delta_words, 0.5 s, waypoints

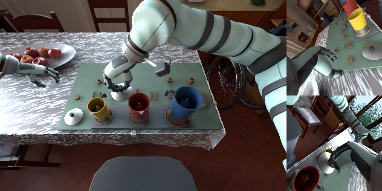R -66 298 209, 1 100 -1, -99 1 -16, 10, tips 13 28 104, 18 51 105, 4 51 105. L -392 412 313, 0 100 -1, -86 0 -50, 38, tips 13 -14 104, 17 -65 105, 3 -64 105. Head 0 49. Camera 1319, 0 85 52, 100 0 0

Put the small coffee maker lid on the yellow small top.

R left 107 down 32 away 3 ccw 4 tipleft 1 close 10t501513496i499493498m500497499 L right 0 open 1t500500500i500500500m500500500
